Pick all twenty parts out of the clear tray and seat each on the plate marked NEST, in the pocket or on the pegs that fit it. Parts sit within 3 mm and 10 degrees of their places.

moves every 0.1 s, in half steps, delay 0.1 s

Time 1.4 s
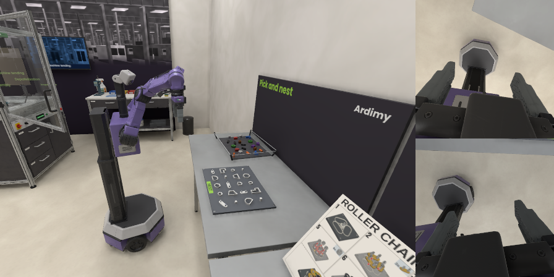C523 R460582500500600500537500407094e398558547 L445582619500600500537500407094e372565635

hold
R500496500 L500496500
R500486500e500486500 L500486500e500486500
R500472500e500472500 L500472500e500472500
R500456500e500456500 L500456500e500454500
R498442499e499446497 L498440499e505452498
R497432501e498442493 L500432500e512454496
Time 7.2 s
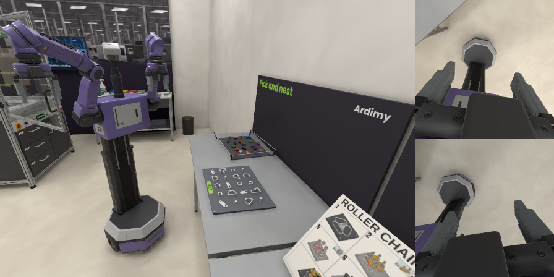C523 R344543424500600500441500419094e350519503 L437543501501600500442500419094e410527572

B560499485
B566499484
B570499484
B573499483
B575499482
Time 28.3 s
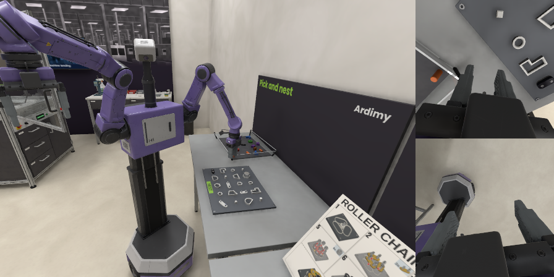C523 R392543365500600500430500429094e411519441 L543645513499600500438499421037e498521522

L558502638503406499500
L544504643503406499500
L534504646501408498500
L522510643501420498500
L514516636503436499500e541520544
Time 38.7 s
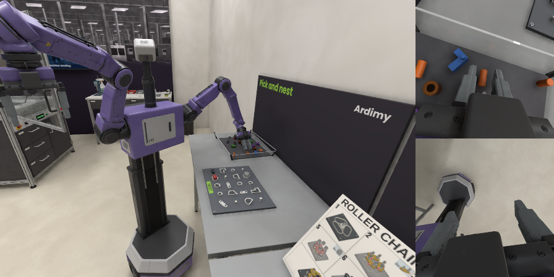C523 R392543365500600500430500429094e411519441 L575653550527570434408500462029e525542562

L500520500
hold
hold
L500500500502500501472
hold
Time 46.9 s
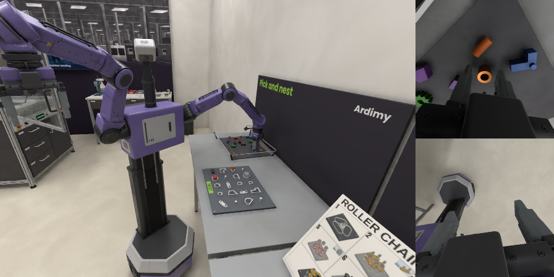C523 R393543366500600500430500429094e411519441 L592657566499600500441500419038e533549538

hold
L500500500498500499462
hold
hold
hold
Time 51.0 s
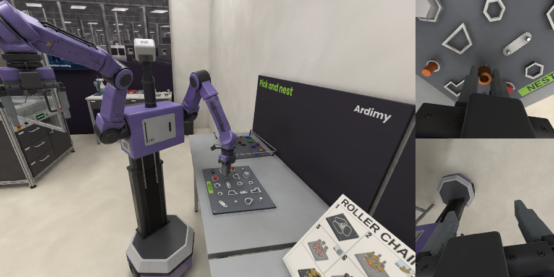C523 R392543366500600500430500429094e411519441 L528654472500600500435500424023e491529500

L500518500
L500516500
L500510500
hold
hold
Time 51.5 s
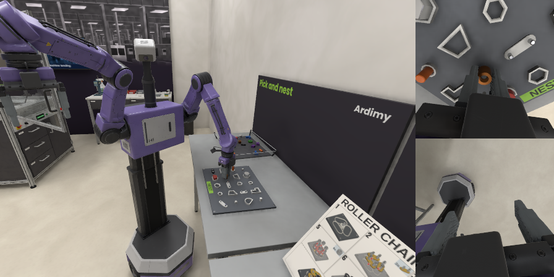C523 R392543366500600500430500429094e411519441 L529657472500600500435500424023e493531499

hold
L500502500500500500511
hold
hold
hold
L499488502
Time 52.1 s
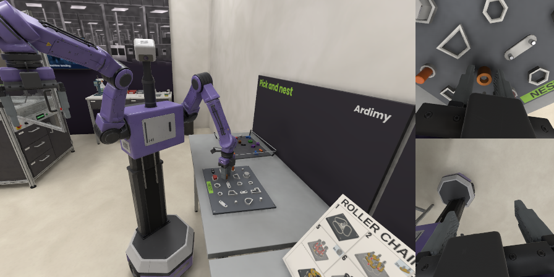C523 R392543365500600500430500429094e411519441 L529658472500600500435500424034e493531498

L499470502
L509448516
L525434546
L547438584500496500500
L563458621500490500500
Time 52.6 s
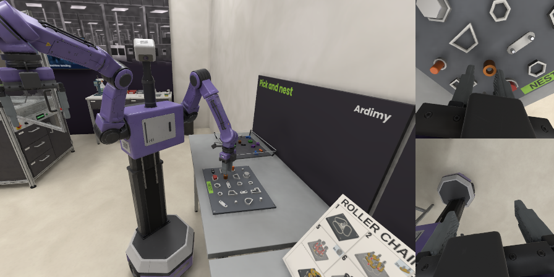C523 R392544365500600500430500429094e411519441 L531650475500600500435500424034e491527502

L571480645502484501518
L572494658502482501500
L565500664502480501500
L558500668500480500500
L548500671500480500500
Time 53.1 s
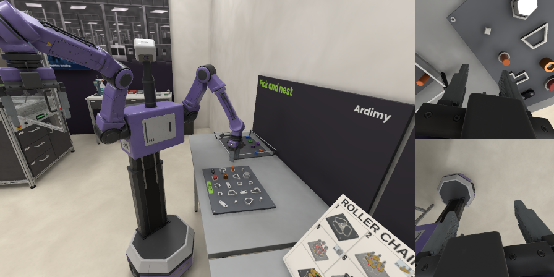C523 R393543365500600500430500429094e411519441 L545646505500600499443499418052e498522519

L540500674503480499500e531498576
L533500676503480499500e525500574
L527502675503480499500
L520502677503478499500
L511502678503478499500e516510575
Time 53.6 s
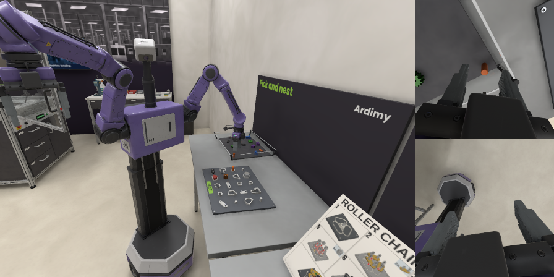C523 R392543366500600500430500429094e411519441 L552646539500600499455499411052e505521536

L504506675503480499500e519514557
L498512666502484501500e527520540
L495516642e533524526
L495518607503494499500e533524515
L495516569
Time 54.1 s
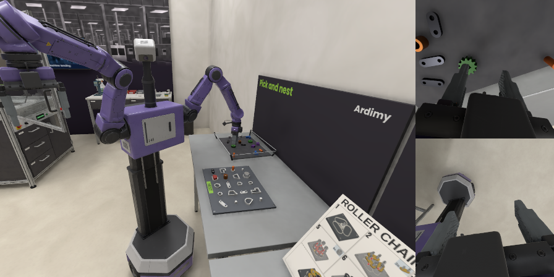C523 R392543366500600500430500429094e411519441 L552648572499600499466498406052e509524549

L497510535503498499500
hold
hold
hold
hold
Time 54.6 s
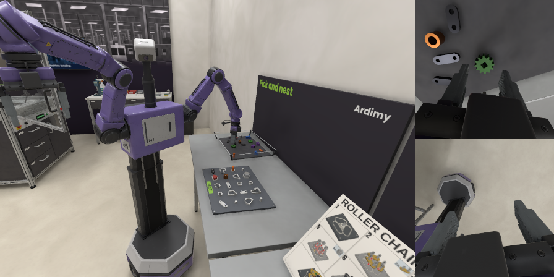C523 R392543366500600500430500429094e411519441 L552649578500600499467499406052e512526550

L502512501
L502528501
L502546501
L500554500
L500548500
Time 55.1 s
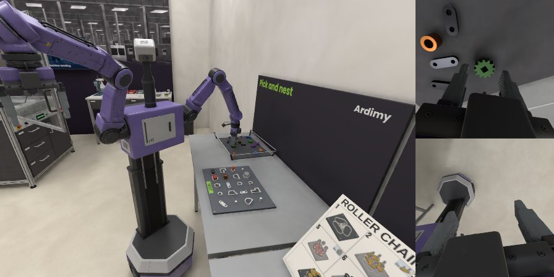C523 R392543365500600500430500429094e411519441 L552654578500600500467500406052e514528551

L500536500
hold
hold
hold
L500500500500500500460
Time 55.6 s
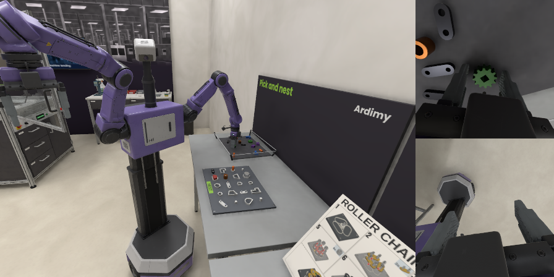C523 R392543366500600500430500429094e411519441 L552660578500600500467500406052e518532554

L500500500500500500460
L500500500500500500464
hold
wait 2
L500482500
L501462498
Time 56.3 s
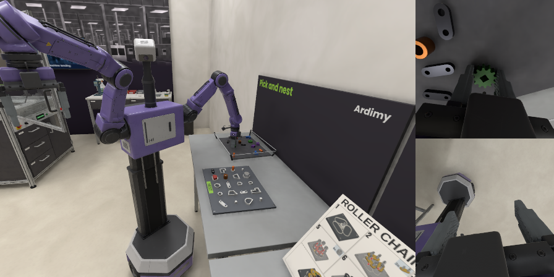C523 R392543366500600500430500429094e411519441 L552660578500600500467500406037e518532554

L500432483
L501416460500498500500
L503424415500492500500
L506448378500484500500
L509476349501476503500
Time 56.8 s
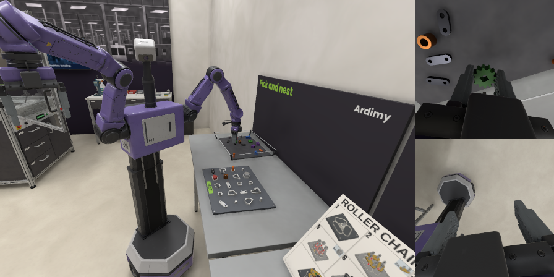C523 R392543366500600500430500429094e411519441 L553646571501600500469500405037e511525547

L509492338499470502500e478500384
L508500334499468502500
L506502333498468499500
L506502333498468499500
L509500332498468499500
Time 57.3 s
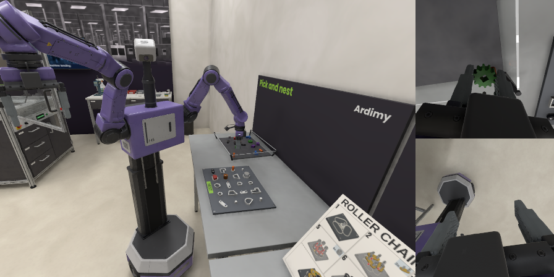C523 R393543365500600500430500429094e411519441 L555645538500600501489501401037e505524523

L509504332497468501500
L508508334497468501500
L508522345497472501500
L506532361497476501500e489546429
L504538394498484499500
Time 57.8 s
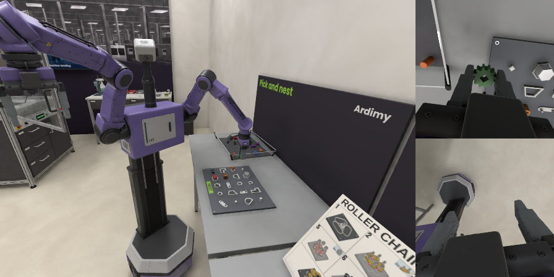C523 R392543365500600500430500429094e411519441 L556646506500600501511501401037e498530504

L505536427
L502524460498496499500
hold
hold
hold
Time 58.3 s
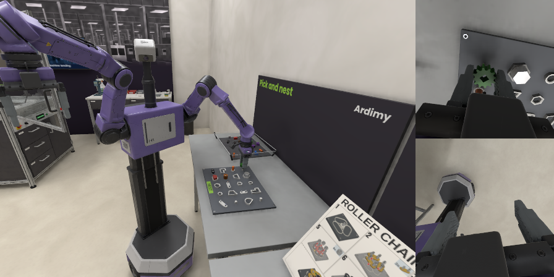C523 R393543365500600500430500429094e411519441 L556652494500600500516500401037e498536496

hold
hold
L500514500
L501528503
L499536502
L501532503
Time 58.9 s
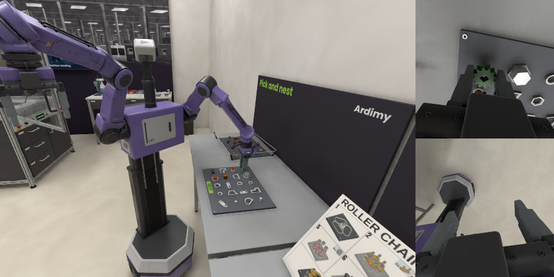C523 R392543365500600500430500429094e411519441 L556653494500600500516500401037e500537496

L500526500
L500522500
L498516499
hold
hold
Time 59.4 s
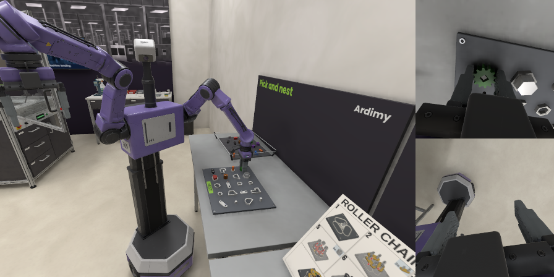C523 R392543365500600500430500429094e411519441 L557659494500600500516500401037e503540496

hold
L500502500500500500511
hold
hold
hold
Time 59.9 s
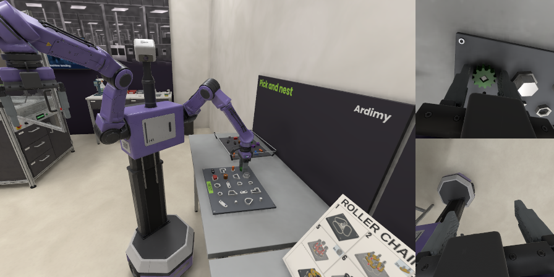C523 R392543365500600500430500429094e411519441 L557659494500600500516500401048e503540496

L499490502
L499474502
L504446506
L511418515500502500500
L527412540500512494500e470456527
L549430574502530484500e489458541
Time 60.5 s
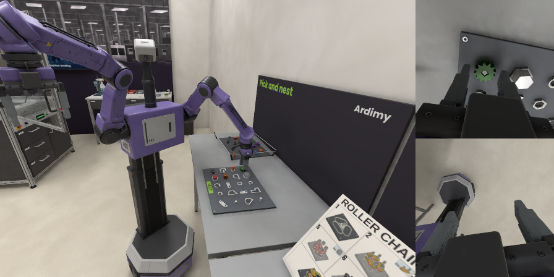C523 R393543365500600500430500429094e411519441 L557653494500600500516500401048e500536497

L567458605501550470481e516460564
L579482618498566461500
L581494623495574457500
L581498623491578456500
L576500619487578456500
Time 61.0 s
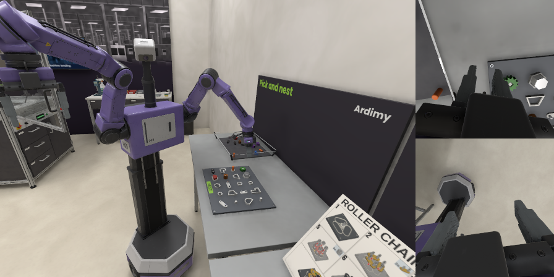C523 R392543365500600500430500429094e411519441 L570643513519598495483499401029e503527513

L574500614482576457500
L566504602480570462500e526544746
L556506588480560469500e516552669
L552506582480556475500e520554604
L561502588474560473500e532566579
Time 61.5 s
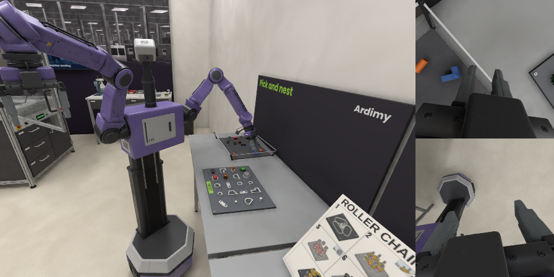C523 R392543366500600500430500429094e411519441 L584643536535588469436499423029e513529561

L572504598470566473500e547588572
L574510608469564475500e561608560
L565518604473552481500e563612543
L549520583483534489500e552592522
L530516555e535564509
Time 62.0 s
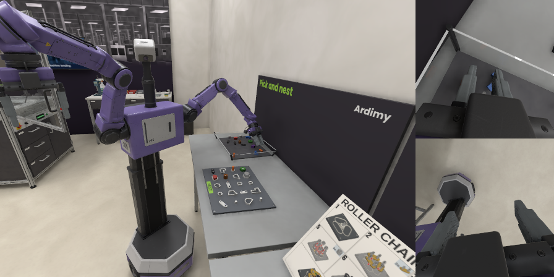C523 R392543366500600500430500429094e411519441 L598644555529574439410499456029e522547575

L516508525e519534501
Le507512498
hold
hold
hold
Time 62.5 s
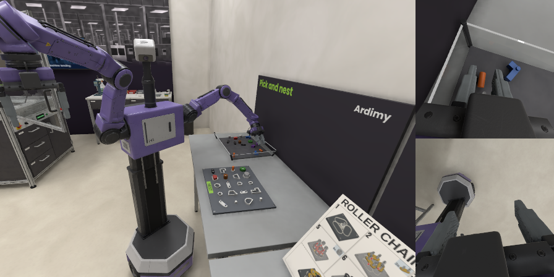C523 R392544365500600500430500429094e411519441 L602646562526571434407500463029e527555576

L499516502e508510497
L497530501e513518494
L497548501e519532496
L499556502e516538502
L499552502
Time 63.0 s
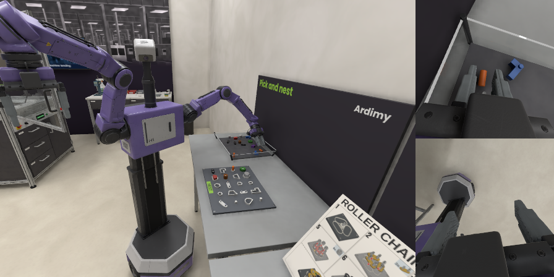C523 R392543365500600500430500429094e411519441 L602650562526571435407500463029e528557575

L499538502
L500520500
hold
hold
L498500499500502500472
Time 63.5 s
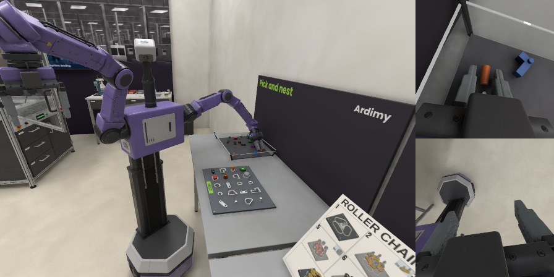C523 R393543366500600500430500429094e411519441 L602658562526571434407500463029e530562576

hold
hold
hold
hold
hold
L500482500
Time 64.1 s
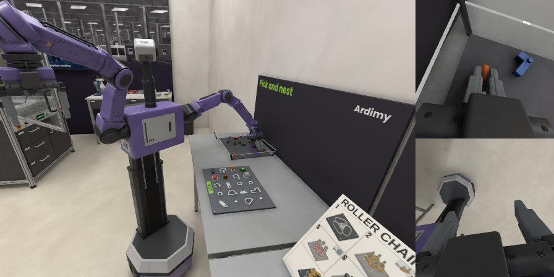C523 R392543366500600500430500429094e411519441 L602658562525571434407500464013e530562576

L501460498
L495426485500498500500
L488406465504496501500e481410448
L473416425514482508500e479382398
L459442390528468515500e472372350
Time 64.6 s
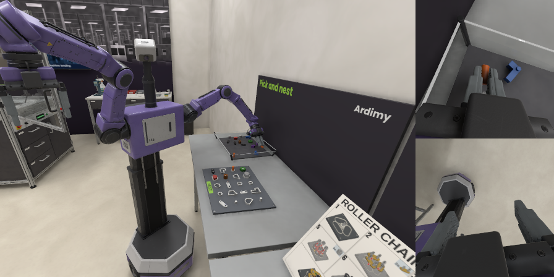C523 R393543366500600500430500429094e411519441 L601647559526572435407500462013e528554573

L448474367541450527500e464382304
L444492363551440535500e455412273
L444500367553436542500e448454257
L446502372549436547500e441500252
L451502376542438548500
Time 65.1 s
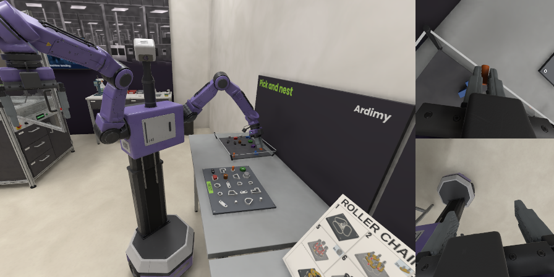C523 R392543365500600500430500429094e411519442 L591641534527591470427499431013e520533536

L454502380536438550500
L455502378531438553500
L453502377527436558500
L452502374523434562500e516570448
L451500372517432567500e541566483
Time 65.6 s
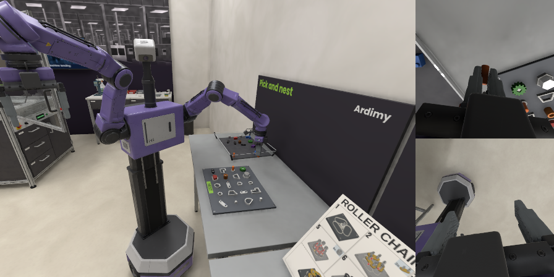C523 R392543365500600500430500429094e411519441 L581642509498600500464499407013e511543500

L451498370512430569500e560564512
L452498368503430570500e574564535
L452498368496430571500e578566549
L453502371489432568500e574570552
L456512376486438559500e560568540
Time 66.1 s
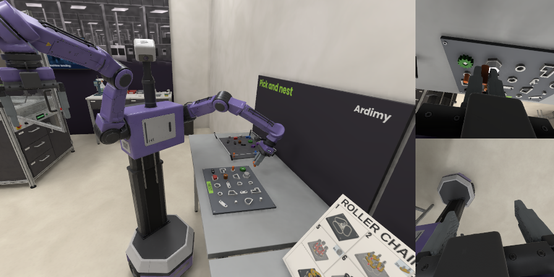C523 R392543365500600500430500429094e411519441 L570643481453588494513500401013e521556500

L461522384484450547500e538566523
L469528407488466532500e520554510
L478528434491480518500
L488518463
L498508484
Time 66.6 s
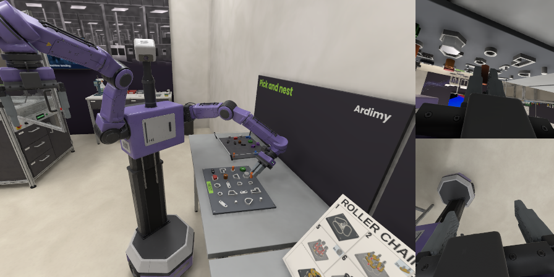C523 R392543365500600500430500429094e411519441 L563648461435571473540501408013e529569504

hold
hold
hold
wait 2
L499514502
L499526502
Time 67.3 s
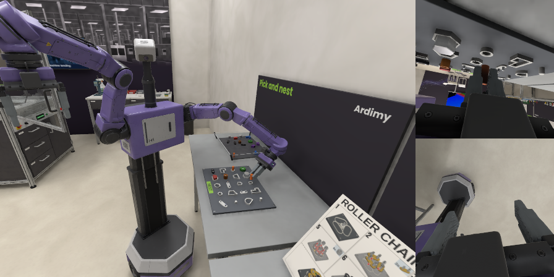C523 R392543365500600500430500429094e411519441 L562649460435571472541500409013e529570504

L499536502
L501536503
L502530501
L500524500
L500514500499500497500
